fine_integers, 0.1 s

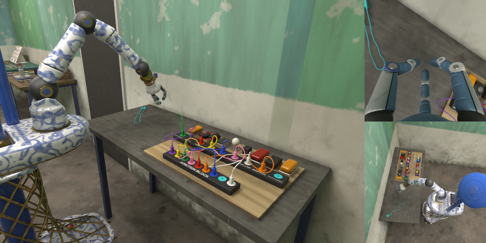R 646 -58 167, 56 15 -81, 9 -99 -12, 23, tips 0 -20 147, 17 10 146, -16 10 146. Base. Camera -198 -1112 558, 65 66 -37, 72 -70 1
64639,-5849,16686,-28621,-803,-8987,2321,0,-2025,14652,1687,988,14614,-1644,957,14638,0,0,0

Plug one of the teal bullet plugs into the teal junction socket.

66253,900,16544,-27655,1652,-8226,2363,0,-2074,14672,1713,1012,14627,-1678,969,14651,-13,8,-1
